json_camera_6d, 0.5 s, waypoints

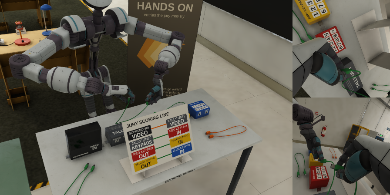R -109 14 1648, 40 57 71, 92 -26 -30, 8, tips 21 42 153, 30 72 155, 5 70 154. L 15 23 1771, -67 64 -37, -42 -74 -52, 0, tips 23 -44 153, 24 -73 155, 9 -56 80. Base. Camera 1268, 6 -81 -58
{"right": {"position": [-0.109, 0.014, 1.648], "rotation": [-0.015, -0.776, 0.630, 0.915, -0.264, -0.304], "gripper": 0.008, "thumb": [0.021, 0.042, 0.153], "index": [0.030, 0.072, 0.155], "middle": [0.005, 0.070, 0.154]}, "left": {"position": [0.015, 0.023, 1.771], "rotation": [0.608, 0.195, -0.770, -0.423, -0.741, -0.521], "gripper": 0.000, "thumb": [0.023, -0.044, 0.153], "index": [0.024, -0.073, 0.155], "middle": [0.009, -0.056, 0.080]}, "base": [0.000, 0.000, 0.000]}

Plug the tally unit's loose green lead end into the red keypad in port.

{"right": {"position": [-0.069, 0.023, 1.613], "rotation": [-0.149, -0.732, 0.665, 0.986, -0.163, 0.042], "gripper": 0.000, "thumb": [0.024, 0.067, 0.145], "index": [0.029, 0.054, 0.149], "middle": [0.006, 0.062, 0.151]}, "left": {"position": [0.068, -0.001, 1.726], "rotation": [0.777, 0.348, -0.524, -0.083, -0.770, -0.633], "gripper": 0.000, "thumb": [0.025, -0.055, 0.150], "index": [0.026, -0.062, 0.151], "middle": [0.009, -0.056, 0.079]}, "base": [0.000, 0.000, 0.000]}
